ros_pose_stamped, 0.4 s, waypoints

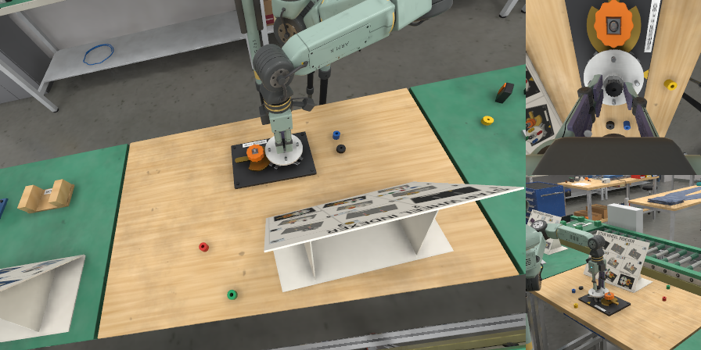R 574 -109 90, 0 1 -100, -100 1 0, 34. Base. Camera 1009 -138 674, -50 -6 -86, 13 98 -14
pose: {position: {x: 0.5736, y: -0.1089, z: 0.0901}, orientation: {x: -0.704, y: 0.710, z: 0.001, w: 0.003}}
gripper: {position: 0.0344}
base: {forward: 0.0000, left: 0.0000, turn_left: 0.000}

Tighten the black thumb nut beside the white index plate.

pose: {position: {x: 0.5739, y: -0.1087, z: 0.0902}, orientation: {x: -0.498, y: 0.867, z: 0.001, w: 0.003}}
gripper: {position: 0.0004}
